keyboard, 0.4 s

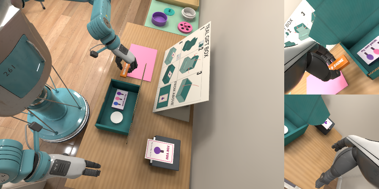R -142 543 -10, 0 100 0, 98 0 -22, 96, tips 15 -12 123, 21 106 124, 4 106 125. L -11 583 403, 0 100 0, -98 0 21, 24, tips 15 -25 124, 22 -64 126, 5 -65 125. Base. Camera 691, 10 90 42, 99 -12 0

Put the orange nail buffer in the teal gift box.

L> a13 r3 s90 x15 thumb 1 -4 -3 index 0 2 -1 middle 0 1 0
